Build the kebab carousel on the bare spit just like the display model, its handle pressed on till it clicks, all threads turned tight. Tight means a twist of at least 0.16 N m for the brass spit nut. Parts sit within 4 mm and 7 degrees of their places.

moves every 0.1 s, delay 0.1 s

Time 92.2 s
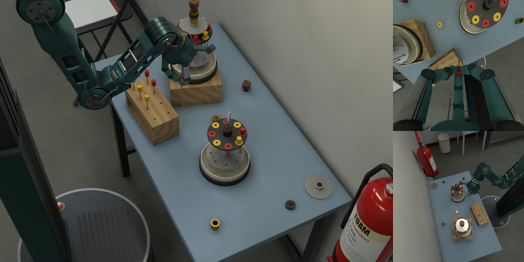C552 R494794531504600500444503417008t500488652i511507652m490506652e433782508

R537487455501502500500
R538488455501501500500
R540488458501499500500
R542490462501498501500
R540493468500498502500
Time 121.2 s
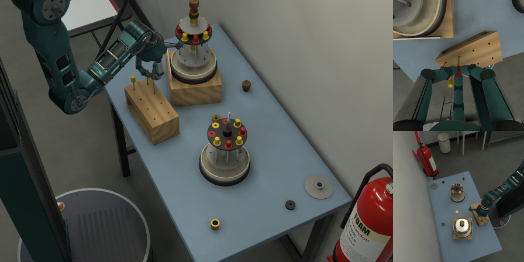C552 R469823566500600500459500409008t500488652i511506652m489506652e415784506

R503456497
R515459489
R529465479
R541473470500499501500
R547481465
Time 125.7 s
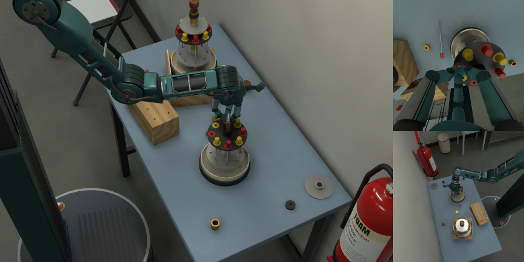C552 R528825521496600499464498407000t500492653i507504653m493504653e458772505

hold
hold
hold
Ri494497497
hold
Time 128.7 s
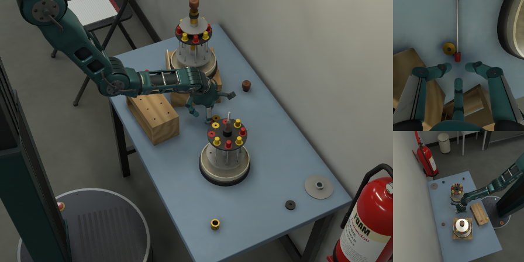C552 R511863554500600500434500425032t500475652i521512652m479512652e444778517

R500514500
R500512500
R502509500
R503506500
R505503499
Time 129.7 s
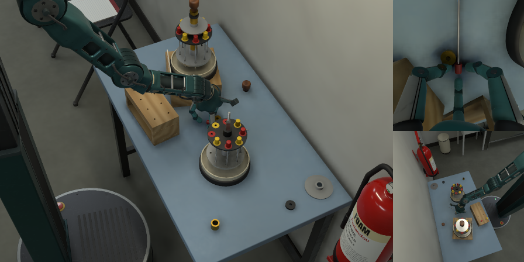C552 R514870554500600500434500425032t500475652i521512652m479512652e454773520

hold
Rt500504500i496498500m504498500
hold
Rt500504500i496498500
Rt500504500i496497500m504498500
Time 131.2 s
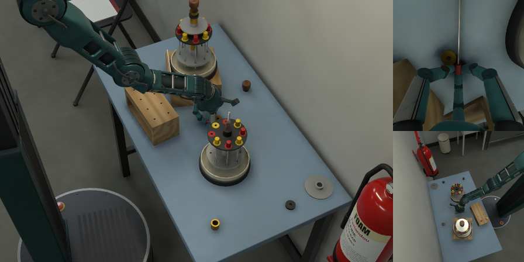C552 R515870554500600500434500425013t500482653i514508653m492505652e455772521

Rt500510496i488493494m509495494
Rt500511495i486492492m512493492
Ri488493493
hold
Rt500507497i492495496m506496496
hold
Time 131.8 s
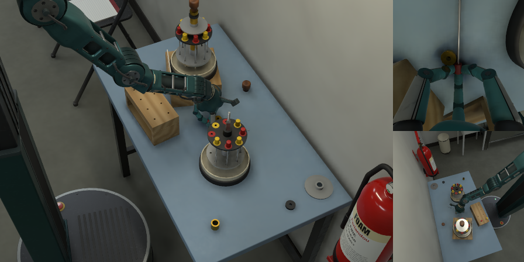C552 R515871553500600500434500425009t500484652i512507652m493504651e455772521

hold
R500494500
R500488500
R499486500
R499486500
R500485500
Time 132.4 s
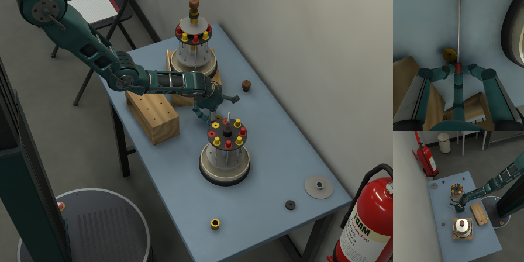C552 R515866554500600500434500425009t500484652i512507652m494504651e451775519

R499483499
R495477498501497501500
R487470495503494503500m505497497
R475465491506489506500
R463464487508484507500t500509496i490494494m507495496
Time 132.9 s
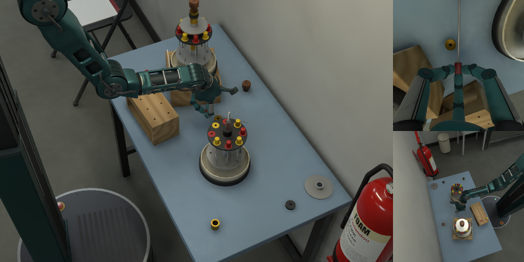C552 R511854552498600503438501421009t500484652i512507652m494504650e443779515

R454465484509481507500t500510495i488493493m508495495
R449468482510480507500i488492493m509494495
R447471481511480505500
R447473481511480503500i488492493m508495495
R446474481510481501500i488492493m508495495
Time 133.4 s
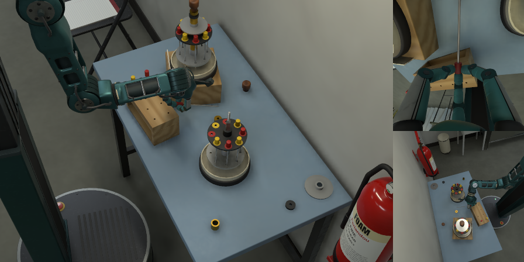C552 R486836544486597517467512406008t500484652i512507652m494503651e425784506

R446475482510481499500
R449478485509483498500
R456484489508486497500
R469496494506490498500
R481506497504493499500
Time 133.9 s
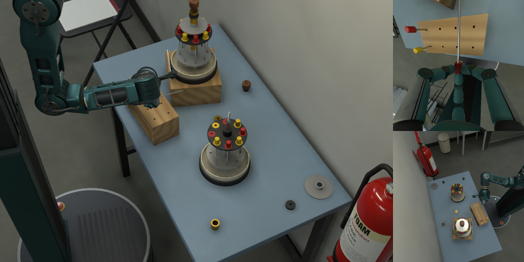C552 R460825536484595528496528404008t500484652i512507652m494503651e405784504

R492507499t500509496i490493494m506496496
Rt500507497i492494496m503497498
R500501500i492494496m503497498
Ri492494496m504497498
R499502500i492494495m504497498
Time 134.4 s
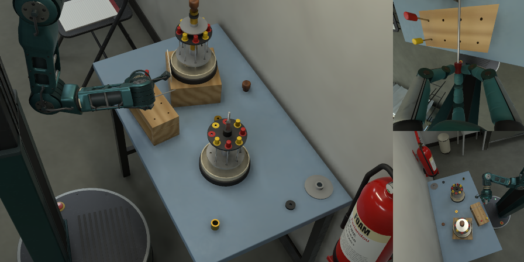C552 R457827536483594529500530405009t500484652i512507652m494504651e401783505

R500510500i492494495m504497498
R500519500i492494495
R501526500i492494495m504497497
R500528500i492494495m504497497
R500528500i491493495m505496497
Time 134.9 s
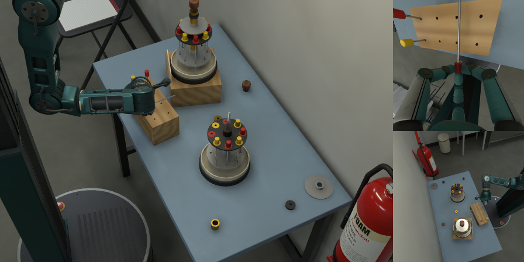C552 R457836536482594530500530405009t500484652i512507652m494504651e401783505

R500525500t500509496i490492494m506496497
R500518500t500510495i489492493m507495496
R500512500t500511495i488491493m508495495
R500508500i488491493m508495495
R501507500t500508497i491493495m506496497
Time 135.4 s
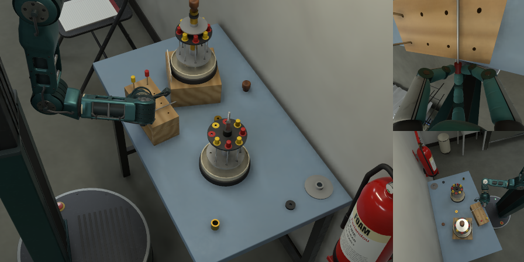C552 R456846536482594530500530405008t500484652i512507652m494503651e402784504

Rt500503499i497498499m502499499
Rt500499500i501500500m499500500
Rt500499500i501501500m499501500
R500501500t500498500i502501500m498501500
Rt500498500i502501500m498501500
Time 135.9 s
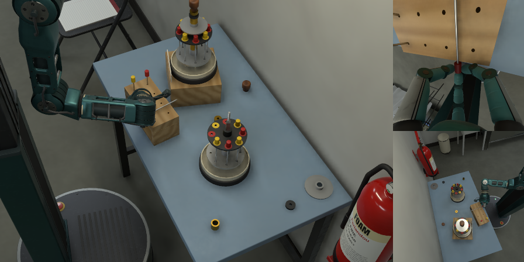C552 R457848536483594530500530405012t500482652i514508652m493504651e402784504

Rt500495500i504502500m494503500
Ri504502500m491505501
Rt500498500i504503500m491505501
Rt500501500i505503501
hold
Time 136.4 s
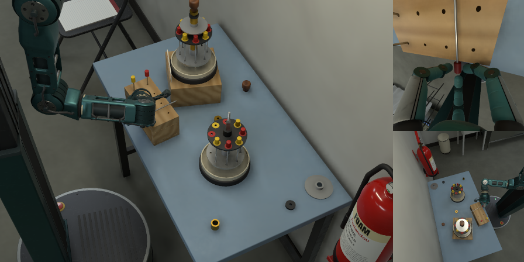C552 R456848536483594529500530405024t500478652i517510651m484509652e402784504

hold
R502494498i505503502
R502487496t500498500i507504502m498501500
R502483496i503502501
R502482497501499499500i499500500m498501500
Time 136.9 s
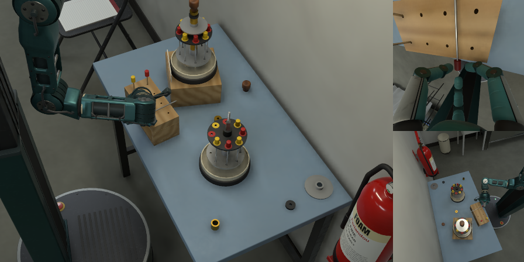C552 R457844535483594529500530405029t500478652i522513653m481511652e402784505

R506484498503496494500i498499499
R510486499505493488500
R513491499506490482500
R516496499507488478500
R515499499506489478500
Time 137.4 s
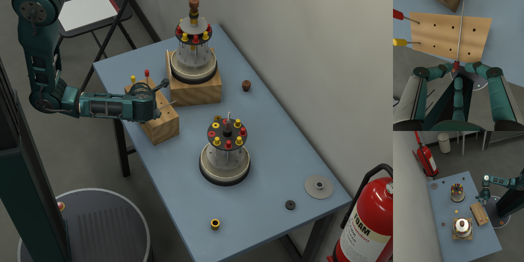C552 R462837534498594535518535408030t500477652i521512652m480511652e401784505

R512499499505490480500
R508499499503492484500
R506499500501495489500
R503500500500497494500
R501500500
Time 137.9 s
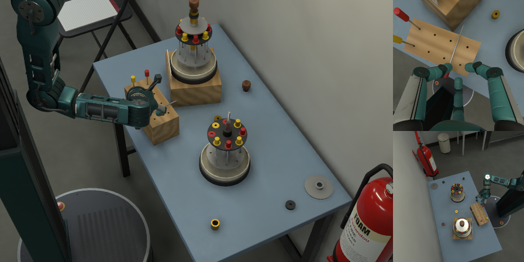C552 R468837534520589542541532414030t500477652i521512652m480512652e400783507

hold
hold
B497500500
B486500500
B472500500
B458500500
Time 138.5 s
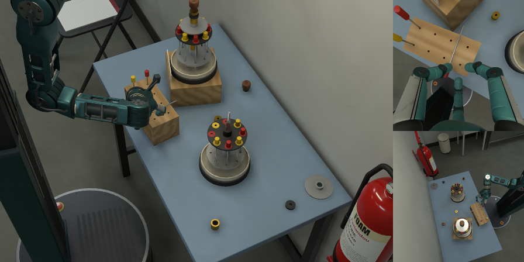C552 R467837534520589542542532415030t500477652i521512652m480512652e397783506

B448500500
B441500500
B438500500
B440500500
B447500500
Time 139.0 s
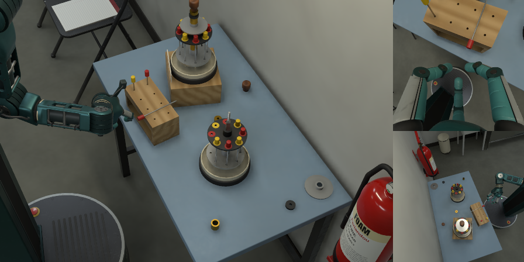C552 R439836527520588542542531415030t500477652i521512652m480512652e371783499

B457500499
B470500499
B484500500
hold
hold
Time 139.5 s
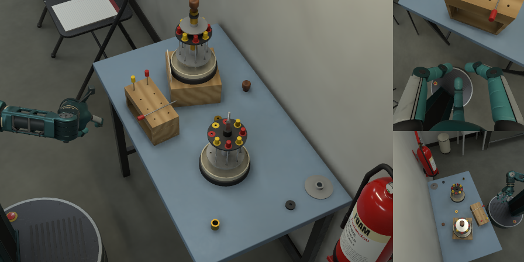C552 R419836521520588542542531415030t500477652i521512652m480512652e352783494

hold
hold
hold
hold
hold
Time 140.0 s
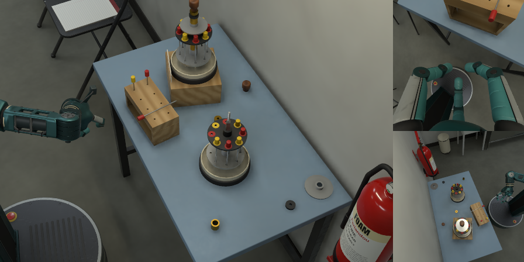C552 R421837522520588542542531415030t500477652i521512652m480512652e352783494

hold
R504502501500498495500
R505503502501495489500
R507505503501492483500
R510507504501491478500
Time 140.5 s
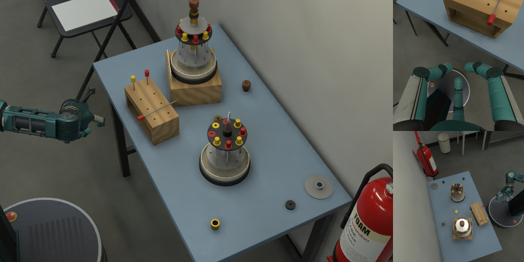C552 R422837522525587543547529416030t500477652i521512652m480512652e351783495

R513508505501490474500
R515509506500489471500
R516510506498490470500
R515510506497491469500
R515509506496491469500
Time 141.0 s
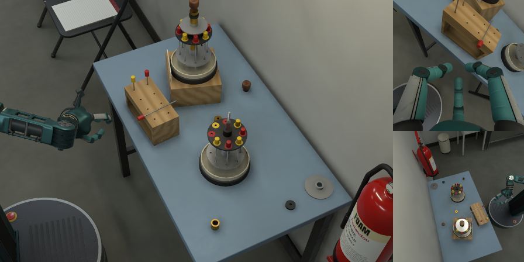C552 R430841525553568551568501427030t500477652i521512652m480512652e349783495

R515509506496492469500
R516509506495494468500
R516510506494496468500
R517510506493497468500
R517509507493498469500
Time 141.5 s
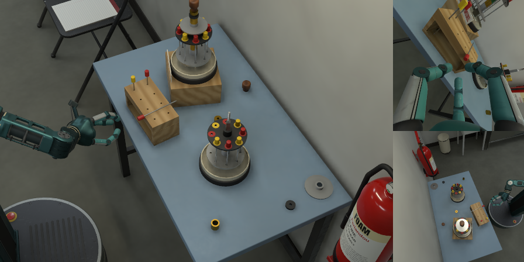C552 R439845528577534554564456437030t500477652i521512652m480512652e350783494

R517508507493500472500
R517508508494501477500
R517506509495501484500
R516503509497501491500
R510501506498500496500
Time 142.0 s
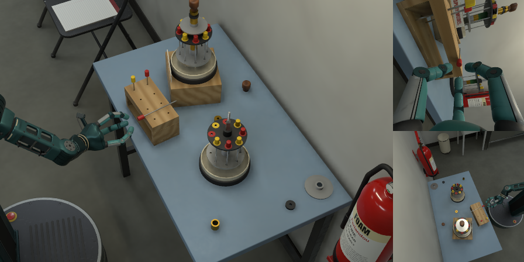C552 R448849532585503552537425444030t500477652i521512652m480512652e362784492

hold
R500500500500500500500
hold
hold
R505500502
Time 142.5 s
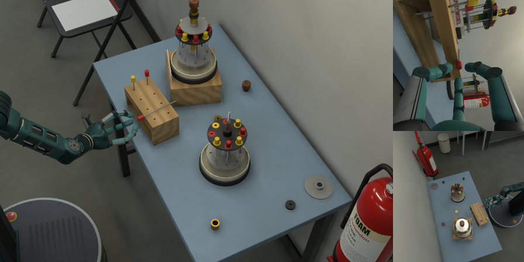C552 R451849534585500552534423445030t500477652i521512652m480512652e365784492

R509500504500499500500
R510500505
R509500506
R509500506
R509500505
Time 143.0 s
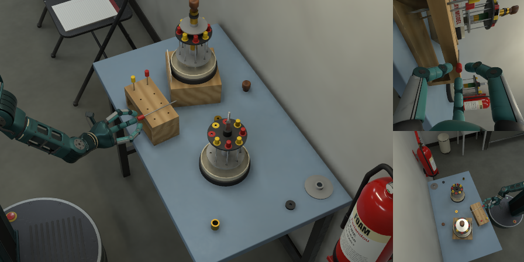C552 R454849535585500553534423446030t500477652i521512652m480512652e369784492

R506500503
hold
hold
Rt500503500i498499500m502499500
Rt500505500i496498500m504498500
hold
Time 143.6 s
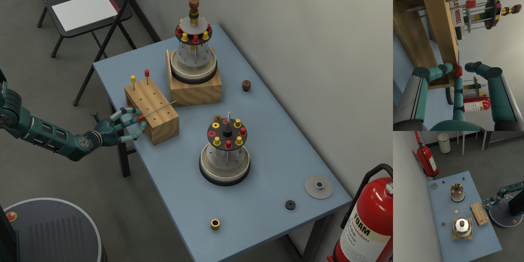C552 R457849537585500553534423446029t500477652i520512652m480511652e372784492

Rt500505500i496498500m504497500
Rt500505500i496498500m504497500
Rt500505500i496498500m504497500
Rt500505500i496498500m505497500
Rt500505500i496498500m505497500
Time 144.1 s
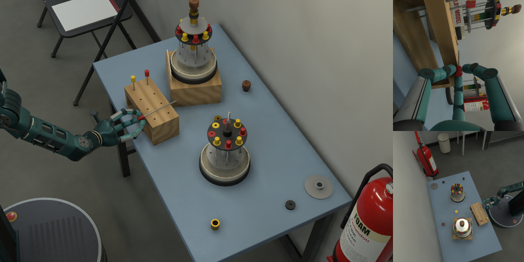C552 R457849537585500553534423446015t500485652i515508652m486508653e372784492

Rt500500499i496497500m501500500
Rt500510495i487493493m513492492
Rt500520488i475486482m526485481
Rt500522487i474485480m527484479
Rt500519489i477487483m525486482
